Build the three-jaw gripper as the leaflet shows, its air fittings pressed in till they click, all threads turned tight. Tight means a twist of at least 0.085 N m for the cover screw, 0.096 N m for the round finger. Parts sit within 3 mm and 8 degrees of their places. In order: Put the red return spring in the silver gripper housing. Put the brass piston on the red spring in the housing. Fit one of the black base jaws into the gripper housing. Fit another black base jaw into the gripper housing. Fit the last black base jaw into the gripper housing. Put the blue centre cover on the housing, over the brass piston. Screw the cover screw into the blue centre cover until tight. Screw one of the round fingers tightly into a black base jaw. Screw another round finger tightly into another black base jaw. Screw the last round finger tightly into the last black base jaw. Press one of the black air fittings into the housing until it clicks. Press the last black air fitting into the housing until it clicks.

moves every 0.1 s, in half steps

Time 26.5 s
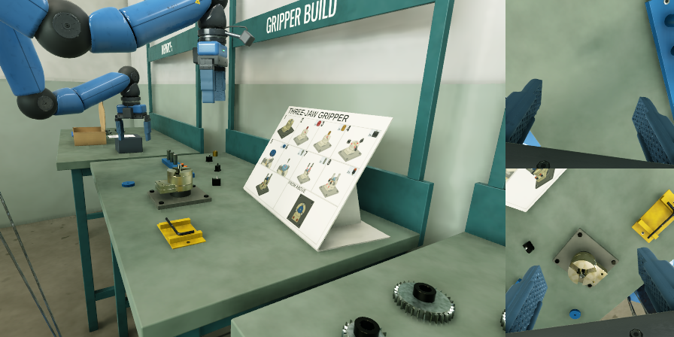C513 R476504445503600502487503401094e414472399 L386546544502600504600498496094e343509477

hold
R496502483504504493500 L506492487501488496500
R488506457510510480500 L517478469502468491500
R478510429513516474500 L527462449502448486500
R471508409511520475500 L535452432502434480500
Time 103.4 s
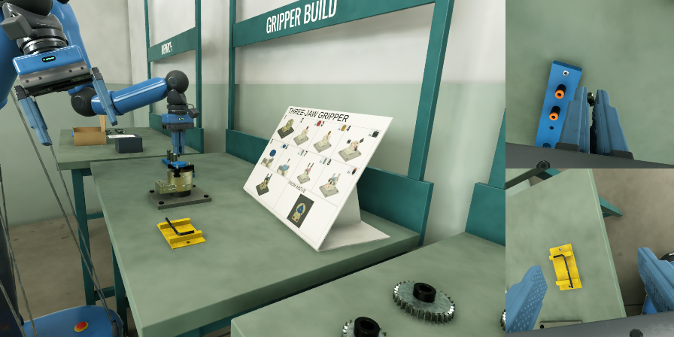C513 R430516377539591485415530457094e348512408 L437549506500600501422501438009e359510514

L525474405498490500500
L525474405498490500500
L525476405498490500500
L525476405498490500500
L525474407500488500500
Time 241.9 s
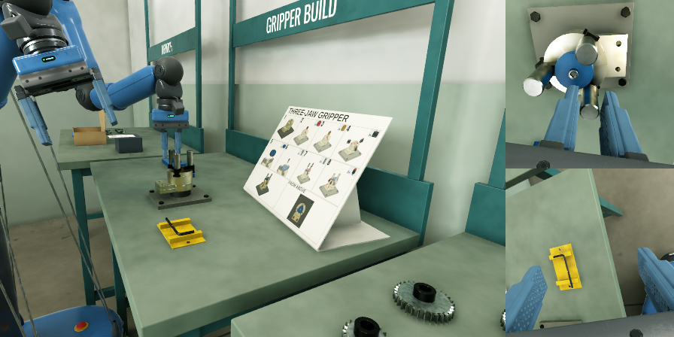C513 R430516376539591485415530457094e348512408 L443544465500600500408500461025e373504499

L500500500500474500500
L500500500500494500500
hold
hold
hold
hold
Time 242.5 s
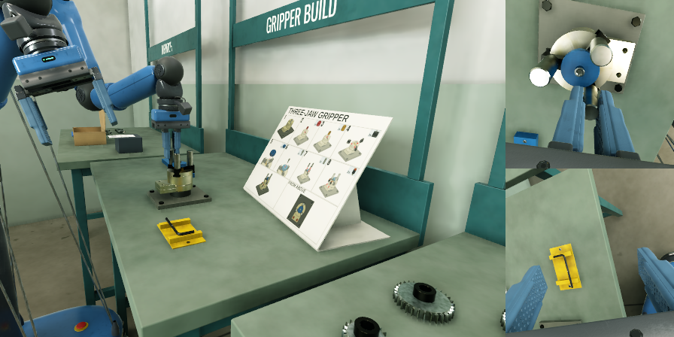C513 R430516376539591485415530457094e348512408 L443544465500600500413500450016e373504499

L500500502500546500500
L500500502500592500500
L500500500500608500500
L500500500500608500500
L500500500500610500500
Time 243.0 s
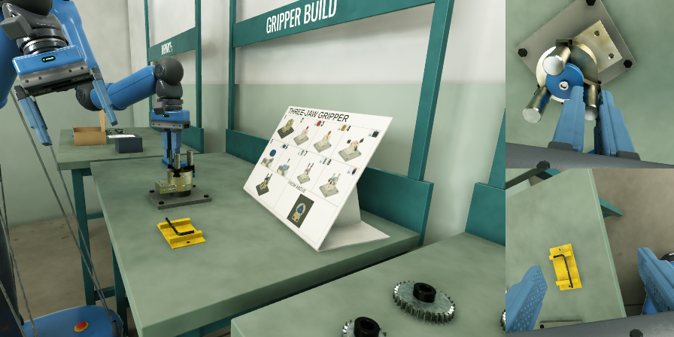C513 R430516376539591485415530457094e348512408 L443544465500600500406500533016e373504499

L500500500500610500500
L500500500500610500500
L500500500500610500500
L500500500500608500500
L500500500502608500500
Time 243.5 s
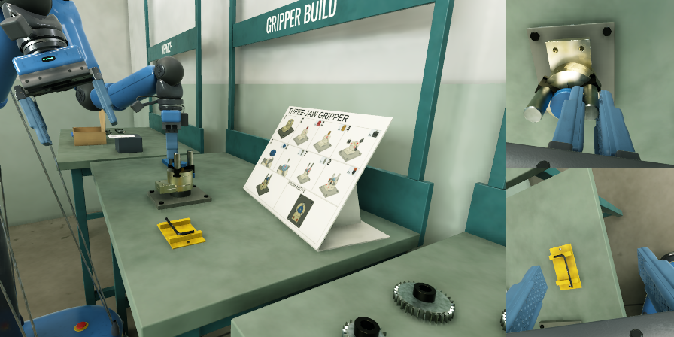C513 R430516376539591485415530457094e348512408 L443544464500600500481500598016e373504499

L500500500502610500500
L500500500500610500500
L498500500500608500500
L498500500500610500500
L498500500502610500500
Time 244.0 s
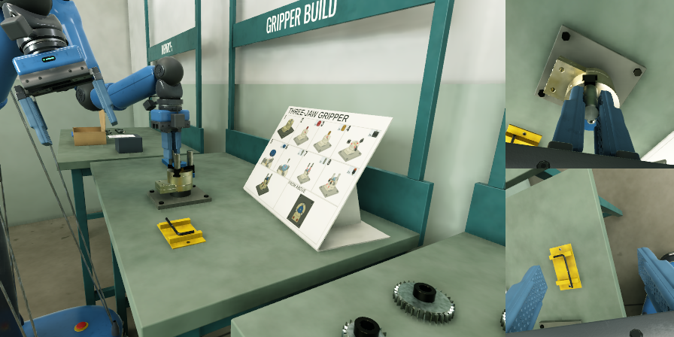C513 R430516377539591485415530457094e348512408 L443544464500600500575500566016e373504499

L498500500502610500500
L500500500500610500500
L500500500500610500500
L500500502500610500500
L500500502500610500500
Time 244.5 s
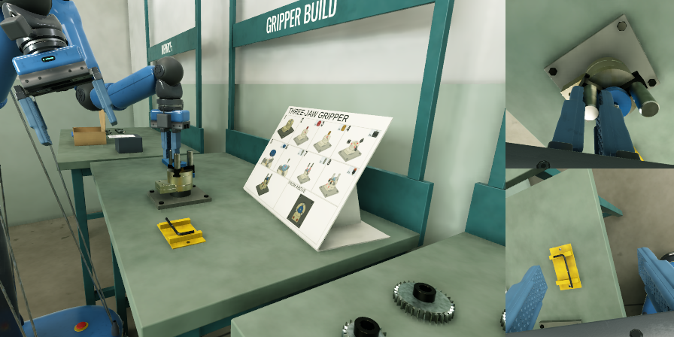C513 R430516376539591485415530457094e348512408 L443544464500600500595500468016e373504499

L500500502500608500500
L500500502500608500500
L500500502500610498500
L500500502500610498500
L500500502500610500500
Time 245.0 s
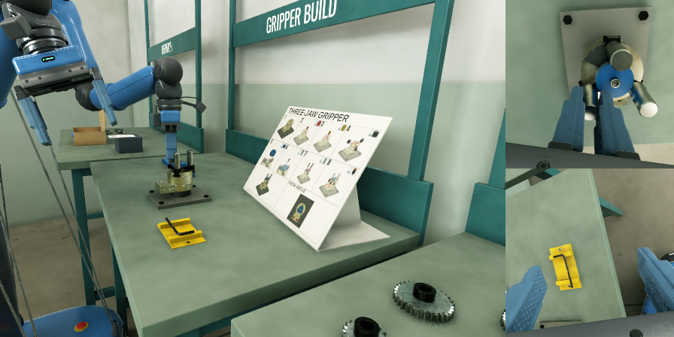C513 R430516376539591485415530457094e348512408 L442544464500600500520500402016e373504499

L500500502500602500510
L500500500500566500509
L500500500500526500500
hold
hold
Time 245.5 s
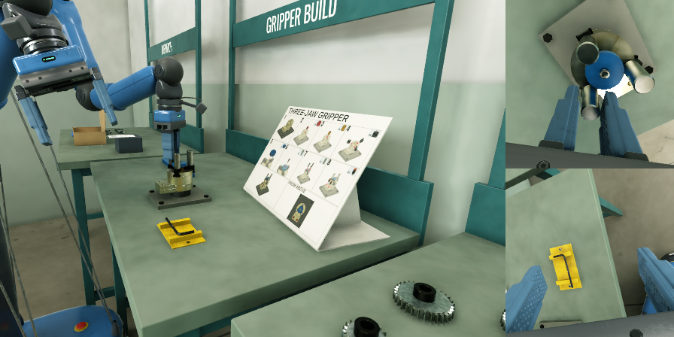C513 R430516377539591485415530456094e348512408 L443544464500600500480500402025e373504499

hold
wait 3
L500500500500454500500
L500500500500408500500
L500500500500392500500
L500498500500390500500
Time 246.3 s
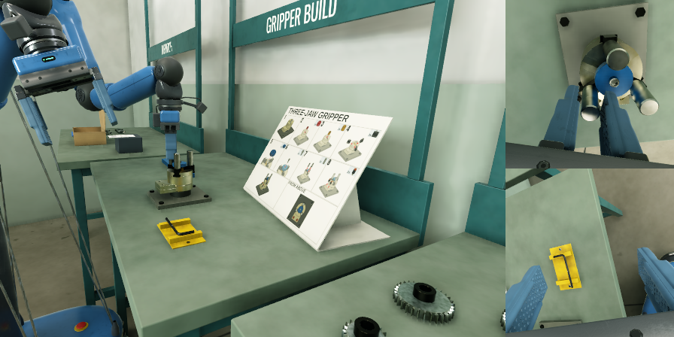C513 R430516377539591485415530457094e348512408 L443544464500600500534500406025e373504499

L500498498500390500500
L500500498500392500500
L500500500500392500500
L500500500500390500500
L500500500500390500500
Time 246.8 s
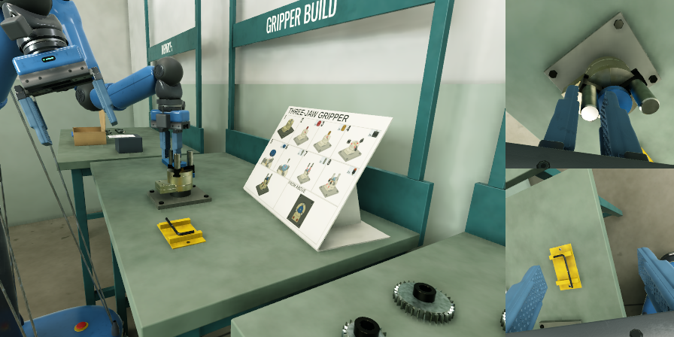C513 R430516376539591485415530457094e348512408 L443544464500600500598500482025e373504499

L500500500500390500500
L500498500500390500500
L500498500500392500500
L502500500500392500500
L502500502500390500500
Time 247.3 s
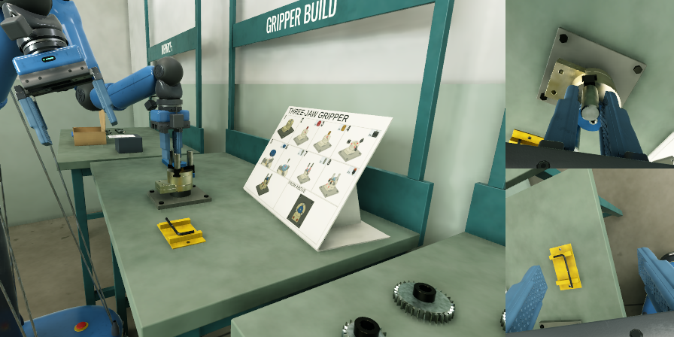C513 R430516376539591485415530457094e348512408 L443544464500600500565499576025e373504499

L500498502500390500500
L500498502500390500500
L500500500498392500500
L500500500498392500500
L500500502500390500500
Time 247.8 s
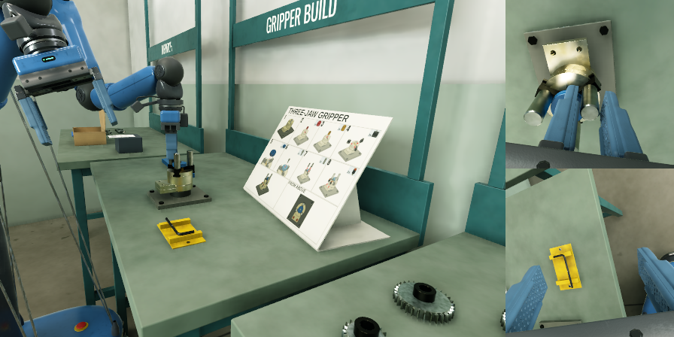C513 R430516377539591485415530457094e348512408 L443544464500600500468500595025e373504499

L500500502500390500500
L498500500500390500500
L498498500500390500500
L498498500500392500500
L500500500500392500500
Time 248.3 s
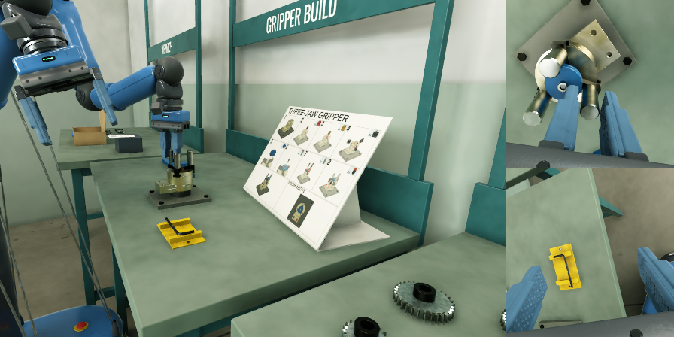C513 R430516376539591485415530457094e348512408 L443544465500600500402500520025e373504499

L500500500500390500500
L498500500500396500475
L498500500500434500500
L500500500500474500500
hold
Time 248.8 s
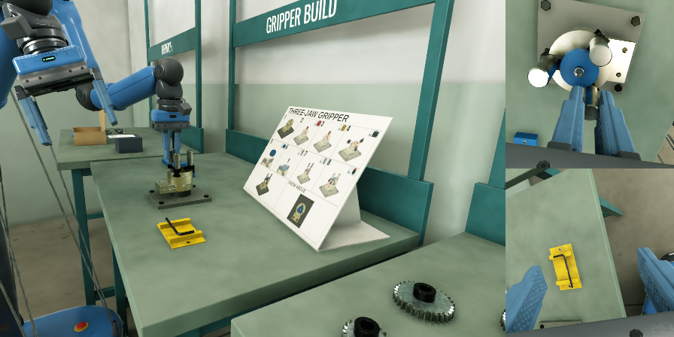C513 R430516377539591485415530457094e348512408 L443544465500600500413500450016e373504499

hold
hold
hold
L500498500500546500500
L500498500500594500500
L500498500500608500500
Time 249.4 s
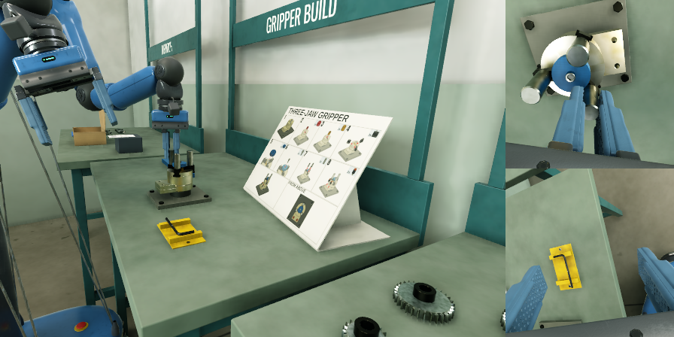C513 R430516376539591485415530457094e348512408 L443544465500600500400500493016e373504499

L500498500500608500500
L500498500500610500500
L500498500500610500500
L500498500500610500500
L500498500500610500500
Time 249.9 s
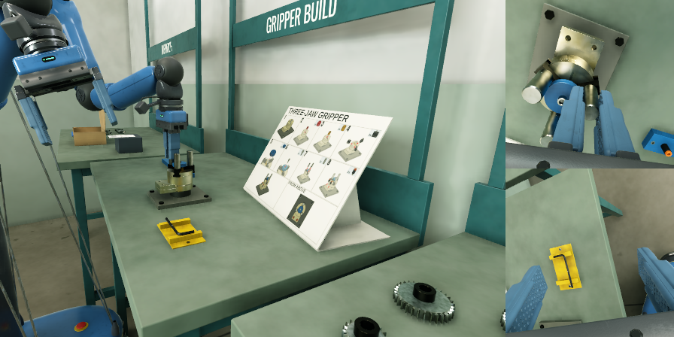C513 R430516376539591485415530457094e348512408 L443544465500600500443500583016e373504499

L500498500500608500500
L500498500500608500500
L500498500500610500500
L500498500500610500500
L498498500500610500500
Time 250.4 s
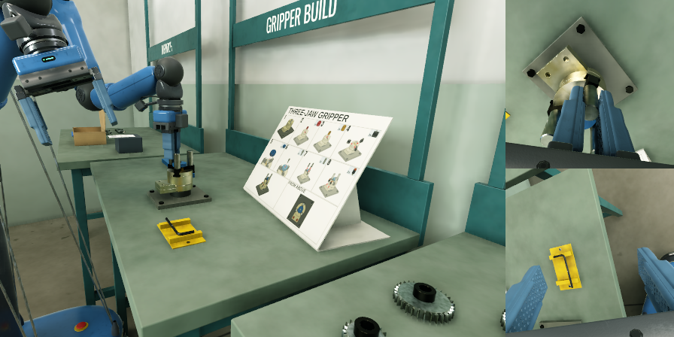C513 R430516376539591485415530457094e348512408 L443544464500600500542500591016e373504499

L498498500500610500500
L498498500500610500500
L498498500500610500500
L498498500502610500500
L498498500502610500500
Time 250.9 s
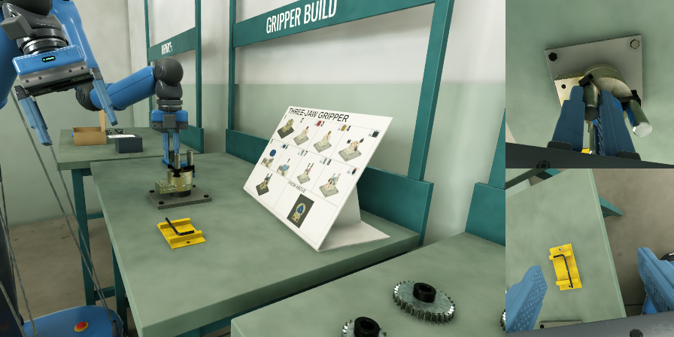C513 R430516377539591485415530457094e348512408 L443544464500600500600500510017e373504499

L500498500500610500500
L498498500500612500500
L498498502500612500500
L500500502500610500500
L500500502500610500500
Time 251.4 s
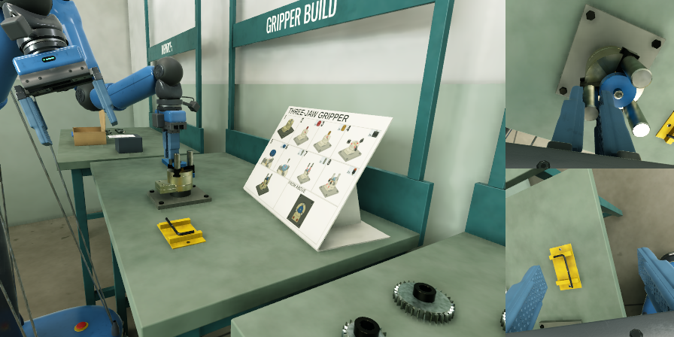C513 R430516376539591485415530457094e348512408 L443544464500600500559500419016e373504499

L498500500500612500500
L498500500500612500500
L500500502500604500510
L500500502500566500508
L500500500500526500500
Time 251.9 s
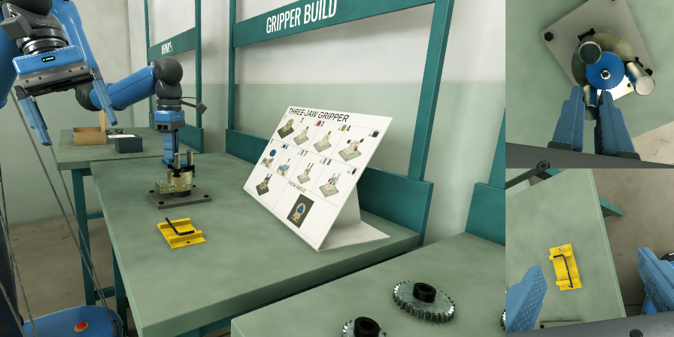C513 R430516376539591485415530457094e348512408 L443544464500600500482500402020e372504499

L500500500500508500500
hold
hold
hold
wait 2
L500468502
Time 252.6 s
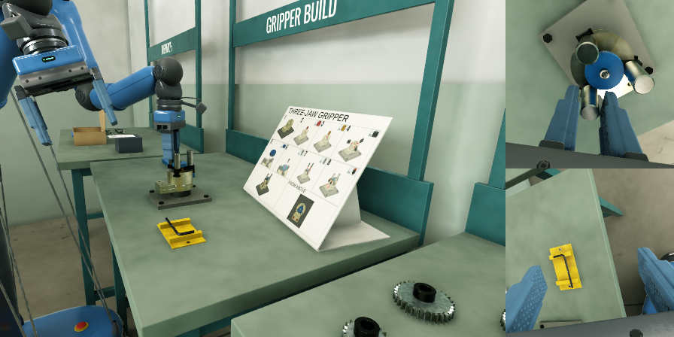C513 R430516376539591485415530457094e348512408 L442544465500600500480500402025e373504499

L498440510500498498503
L498452542502488490500
L497484577505476485500
L493516595505472485500
L492536598505472485500
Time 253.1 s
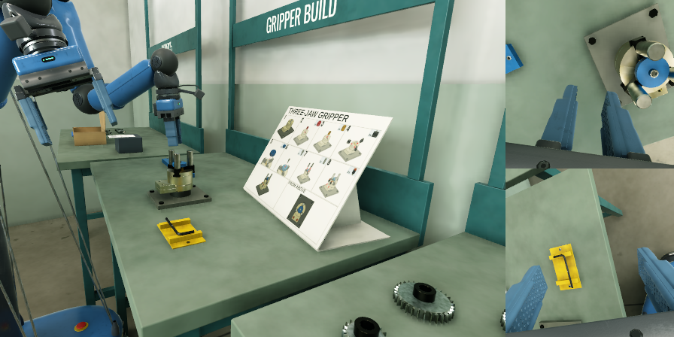C513 R430516376539591485415530457094e348512408 L442538481511599504497504400028e367507505

L495546597504472482500
L495546595504472480500
L496546593504474480500
L496546593502474480500
L495544595500472480500
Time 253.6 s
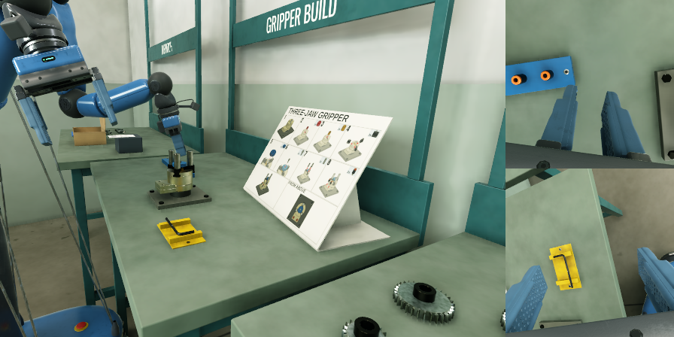C513 R430516376539591485415530457094e348512408 L440551508527596510524504403028e349511514

L494544591500474480500
L496544569499482484500
L498540542500488490500
L500524518
hold
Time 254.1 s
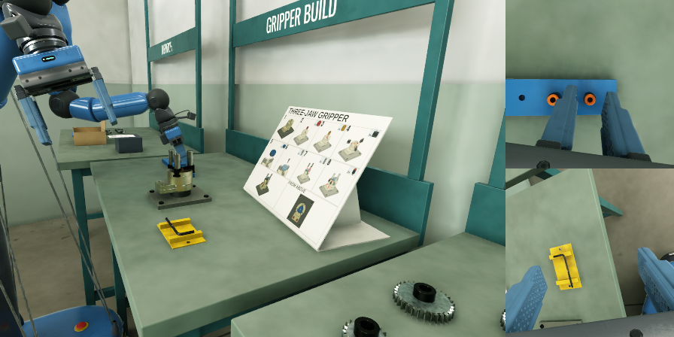C513 R430516377539591485415530457094e348512408 L440561521535593514537500407028e340512516

L500500498
hold
hold
hold
L500514500
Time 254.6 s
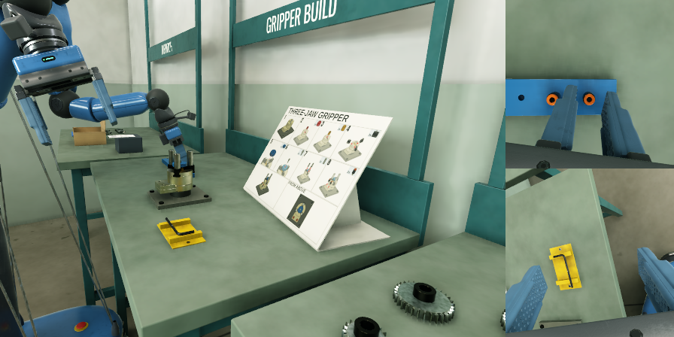C513 R430516377539591485415530457094e348512408 L440561521535593514536500407028e339512516

L500526500
L498530500
L498526500
L498516500
hold
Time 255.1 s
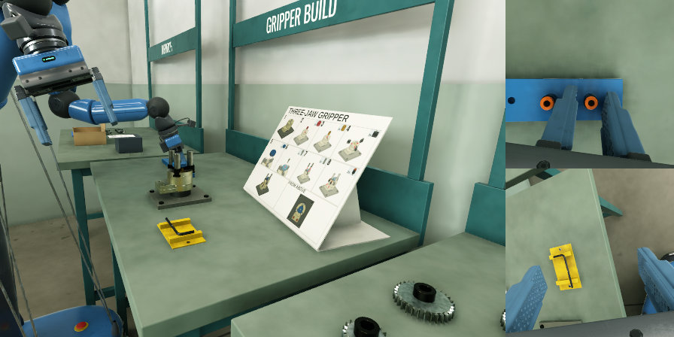C513 R430516377539591485415530457094e348512408 L439567521535593514536500407028e339512516

L500500500
L500500500500500500472
hold
hold
hold
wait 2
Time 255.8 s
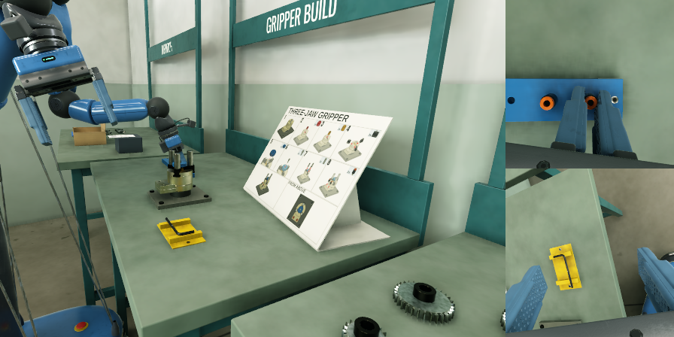C513 R430516377539591485415530457094e348512408 L439567521535593514536500407013e339512516

hold
hold
L501470496
L500442488
L500438461500496500500
L499444433500494500500
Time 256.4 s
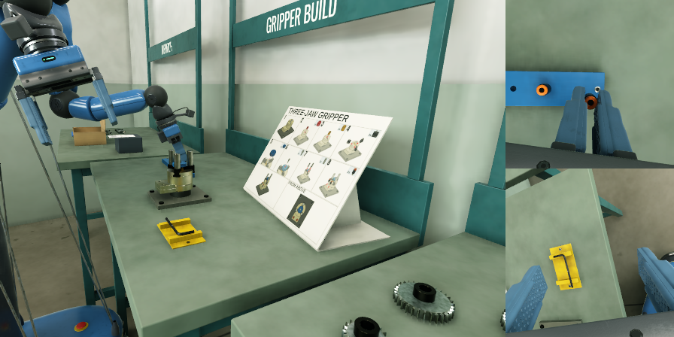C513 R430516377539591485415530457094e348512408 L439556515535593515538500408013e340512516

L501448416500494500500
L501452414500494500500
L503452413498494500500
L501452413498494502500
L501452414500496502500
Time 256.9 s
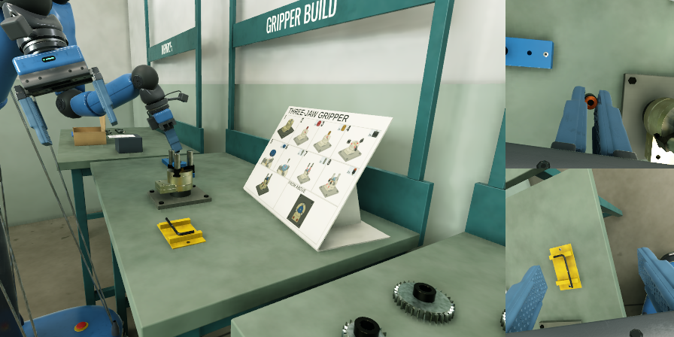C513 R430516377539591485415530457094e348512408 L440543491534593516543500410013e348511512

L501452414500496500500
L501452413500494500500
L499454412500494502500
L499464412500494502500
L501480413500494500500
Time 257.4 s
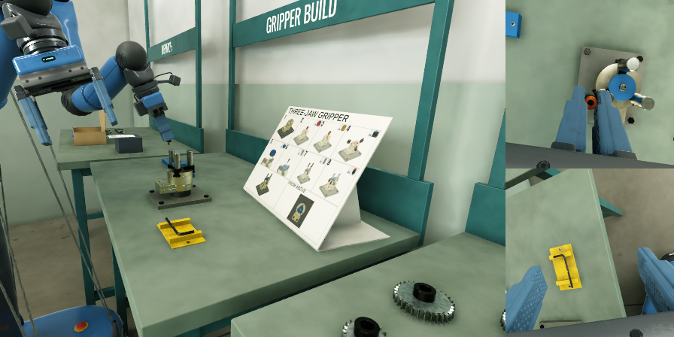C513 R430516376539591485415530457094e348512408 L440531467533593519548501412013e360508501

L502518421498494500500
L499556434498496500500
L500580451
L501588465498498500500
L500578478
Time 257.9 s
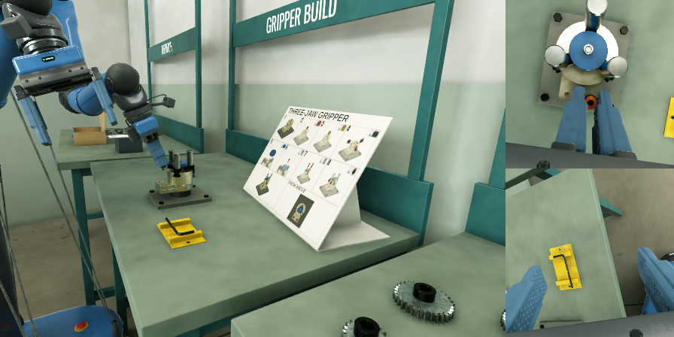C513 R430516376539591485415530457094e348512408 L440549452532593520552501414013e363506494

L498560487
L499534494
L500510498500500500500
L500500502
hold
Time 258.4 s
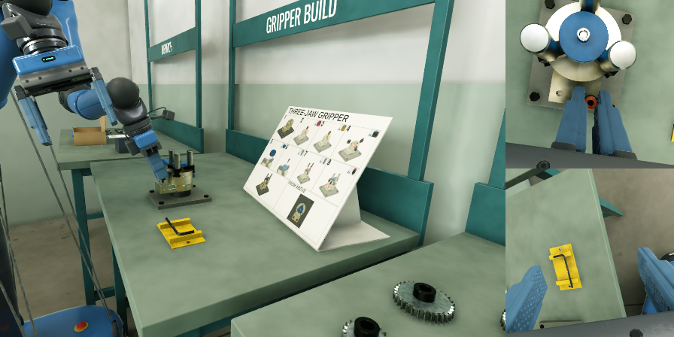C513 R430516376539591485415530457094e348512408 L440555451532593520552500414013e363506493

hold
L500504500
L500508500
L500508500
L500508500
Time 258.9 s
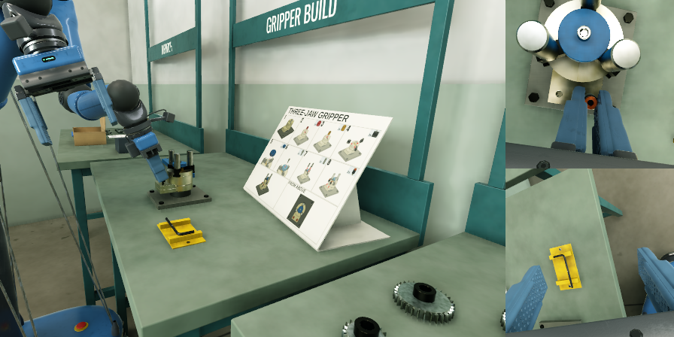C513 R430516376539591485415530457094e348512408 L440556451532593520552500414013e363506493

L500510500
L498512500
L498510500
L500508502
L500500500
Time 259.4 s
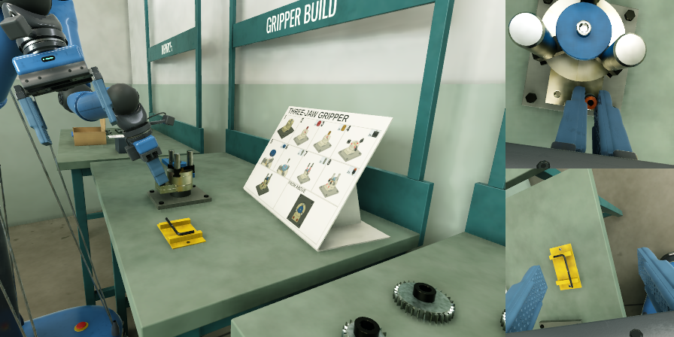C513 R430516377539591485415530457094e348512408 L440558450532593520552500414013e363506493

hold
hold
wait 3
L500504502
L502508502
L502512502
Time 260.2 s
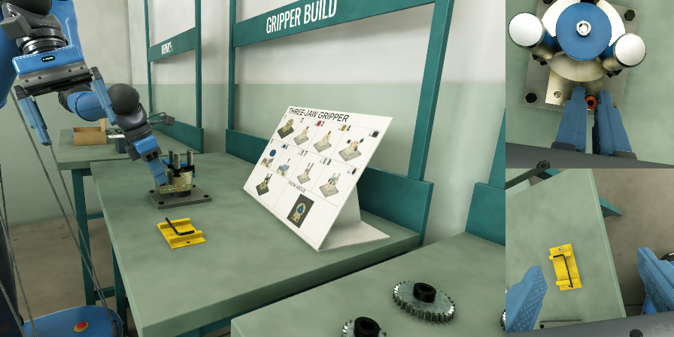C513 R430516376539591485415530457094e348512408 L440558450532593520552500414013e363506493

L502514502
L502518502
L501520504
L501522504
L501522504
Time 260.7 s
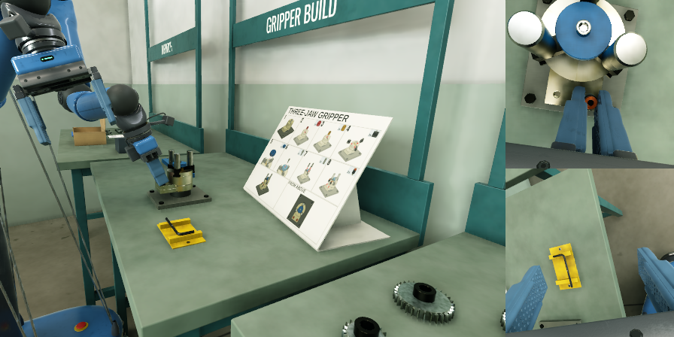C513 R429516377539591485415530457094e348512408 L440558450533592520552500414013e363506493

hold
hold
L501514504
L500508502
L500504502
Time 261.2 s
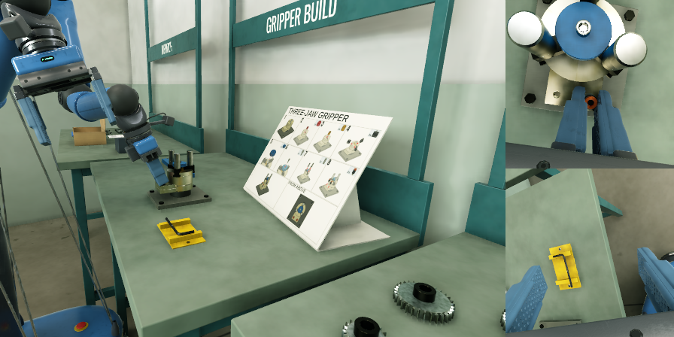C513 R430516376539591485415530457094e348512408 L440558450533593520552500414013e363506493

L498498502
L498494502
L498492502500500502500
hold
hold
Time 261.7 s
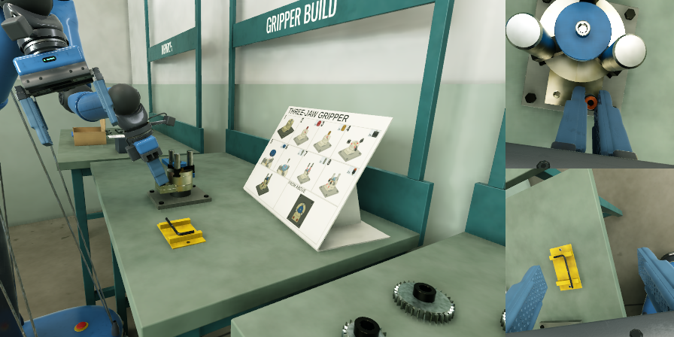C513 R430516376539591485415529457094e348512408 L440558450531593519551500414013e363506494

L498498502
L500502502500500500511
L500504502
hold
hold
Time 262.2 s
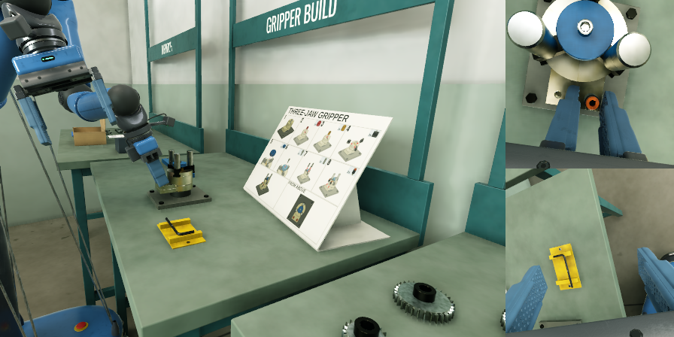C513 R430516377539591485415530456094e348512408 L440559451532593519551500414024e363506494

hold
hold
L500494500
L500470502
L501440504
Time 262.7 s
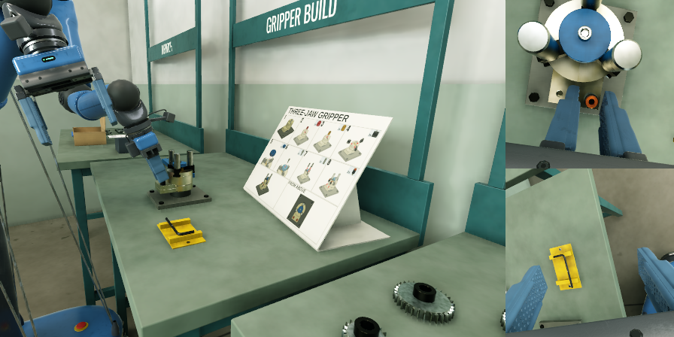C513 R430516376539591485415530457094e348512408 L440554451531593519551500414024e363506494

L500418512
L499410526500500500504
L496422548
L494442568502502500500
L493470586
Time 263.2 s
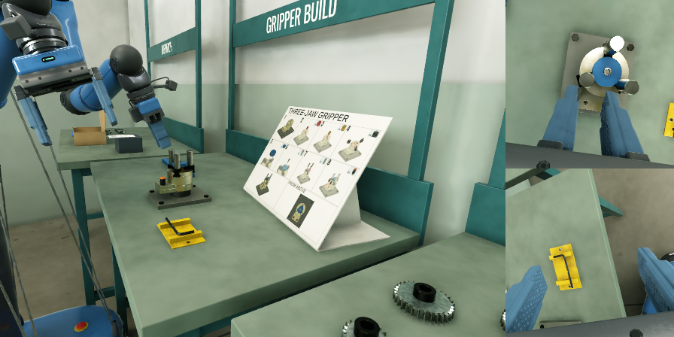C513 R430516376539591485415530457094e348512408 L439534463532593519550500414028e362507497

L493494596500502500500
L492516600500502500500
L492532598502502500500
L493538595502504498500
L494538593
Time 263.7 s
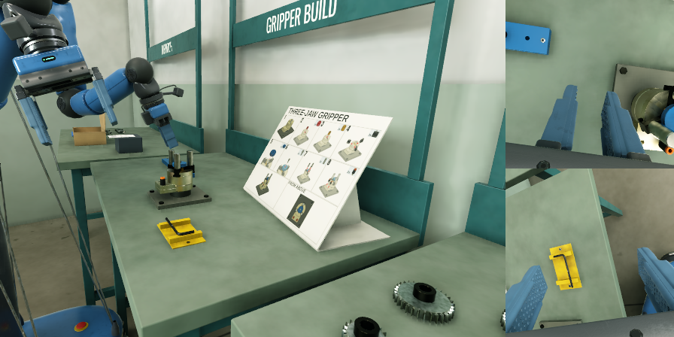C513 R430516377539591485415530456094e348512408 L437541490533593518548500412028e350511510

L494538593500502500500
L493538595500502500500
L493538595
L493538595500502498500
L493538595
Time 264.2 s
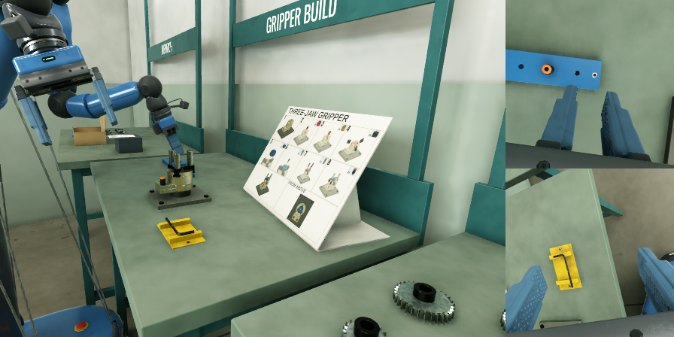C513 R430516377539591485415530456094e348512408 L435552516533593517546499411028e339512516

L492538590502502500500
L495538566502502500500
L498538542
L498522520
L499506504
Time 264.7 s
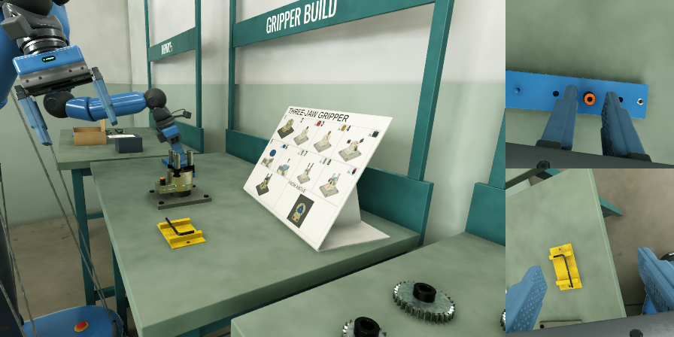C513 R430516377539591485415530457094e348512408 L434560530533593517546500411028e335512515

hold
hold
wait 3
L502500500
hold
hold
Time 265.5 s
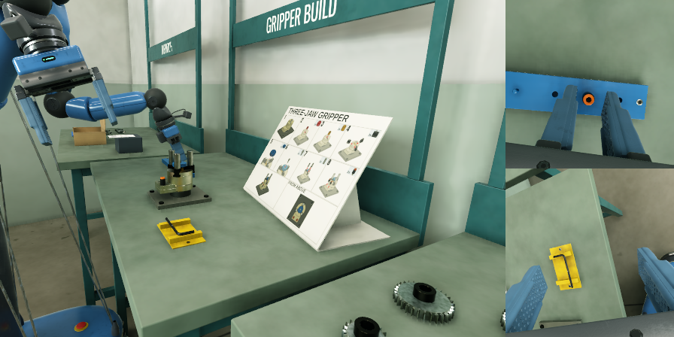C513 R430516377539591485415530457094e348512408 L435560529533593517546500411028e335512516

hold
L498514500
L498528498
L498532498
L498528500
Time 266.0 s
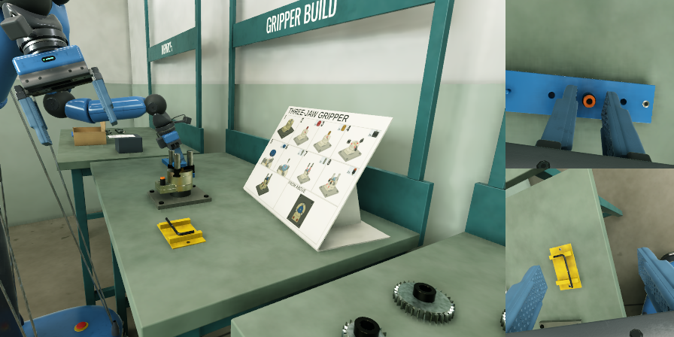C513 R430516377539591485415530457094e348512408 L434566529533593517546500411028e335512516

L500516500
hold
L500500500
L498500500500500500472
hold
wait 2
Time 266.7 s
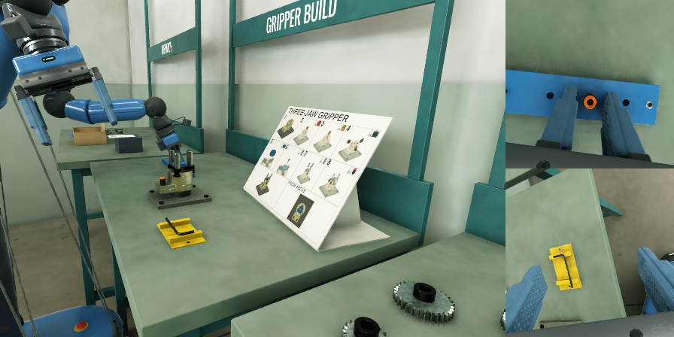C513 R430516377539591485415530457094e348512408 L434567529533593517546500411024e335512516

hold
hold
hold
hold
L501468496
L501440484
